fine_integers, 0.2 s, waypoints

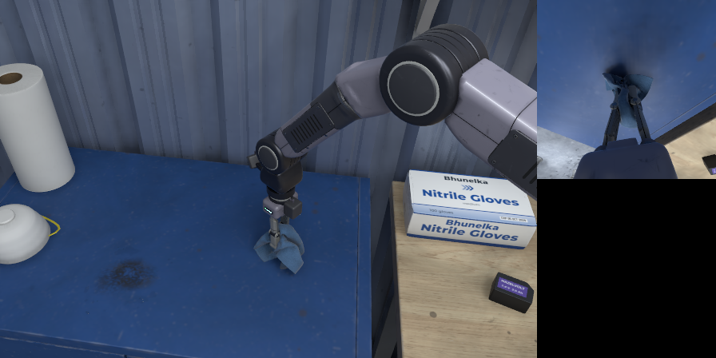R 537 86 36, 0 0 -100, 17 -99 0, 5. Camera 99 439 680, 59 -45 -67, -59 -80 1
53661,8562,3641,31287,2638,15,544

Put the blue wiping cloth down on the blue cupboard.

53654,8584,3144,31297,2640,55,479
